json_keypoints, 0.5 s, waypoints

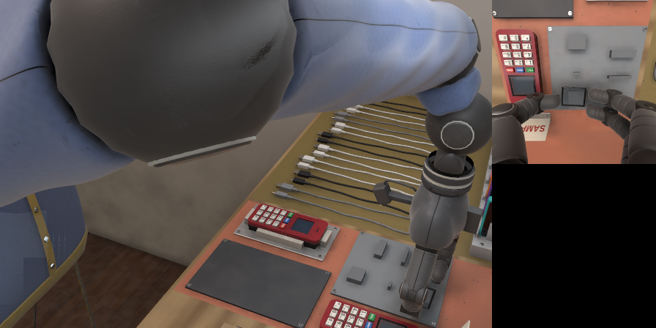R 729 168 20, 0 0 -100, 13 99 0, 42, tips 0 -33 158, 15 31 160, -15 31 160. Camera 709 -463 573, -31 80 -52, 93 37 1
{"arm": {"points": [729.0, 167.6, 139.9, 724.6, 137.4, 19.8, 732.9, 198.6, 20.0], "thumb": [0.0, -32.9, 158.4], "index": [15.2, 31.3, 159.9], "middle": [-15.2, 31.3, 159.9]}}

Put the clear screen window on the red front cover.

{"arm": {"points": [729.2, 168.1, 130.0, 725.1, 140.7, 9.9, 732.7, 196.5, 10.1], "thumb": [0.0, -27.9, 158.4], "index": [15.2, 27.3, 159.9], "middle": [-15.2, 27.3, 159.9]}}
